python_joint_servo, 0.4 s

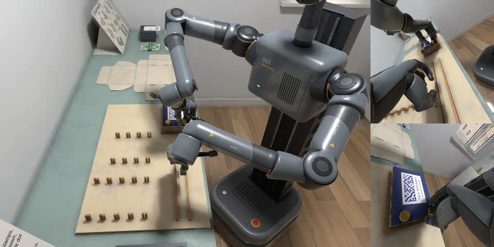R joints 82 75 -90 125 117 -96 -133, 374 -237 75, -1 0 -100, -96 -27 0, 25, tips 17 26 123, 25 67 125, 6 68 125, -13 40 66. L joints 60 32 -52 87 97 -78 -53, 538 -36 78, -2 0 -100, 36 93 -1, 12, tips 17 -26 107, 26 -67 109, 6 -44 74, -13 -40 67. Torso joints 557. Base. Camera 924 459 814, -48 -59 -65, -80 60 3
right.servo_j([1.423, 1.308, -1.576, 2.181, 2.042, -1.668, -2.326])
right.gripper.move(0.025)
right.move_thumb(0.017, 0.026, 0.123)
right.move_index(0.025, 0.067, 0.125)
right.move_middle(0.006, 0.068, 0.125)
right.move_ring(-0.013, 0.040, 0.066)
left.servo_j([1.050, 0.550, -0.902, 1.518, 1.686, -1.361, -0.929])
left.gripper.move(0.012)
left.move_thumb(0.017, -0.026, 0.107)
left.move_index(0.026, -0.067, 0.109)
left.move_middle(0.006, -0.044, 0.074)
left.move_ring(-0.013, -0.040, 0.067)
torso.move(0.557)
base.move(0.000, 0.000, 0.000)

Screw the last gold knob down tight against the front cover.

right.servo_j([1.432, 1.241, -1.650, 2.398, 1.624, -1.824, -2.813])
right.gripper.move(0.019)
right.move_thumb(0.017, 0.030, 0.123)
right.move_index(0.025, 0.063, 0.125)
right.move_middle(0.006, 0.064, 0.125)
left.servo_j([1.048, 0.548, -0.904, 1.515, 1.685, -1.359, -0.932])
left.move_index(0.025, -0.067, 0.109)
left.move_middle(0.006, -0.044, 0.075)
left.move_ring(-0.013, -0.040, 0.066)
torso.move(0.559)
base.move(0.000, 0.000, -0.001)
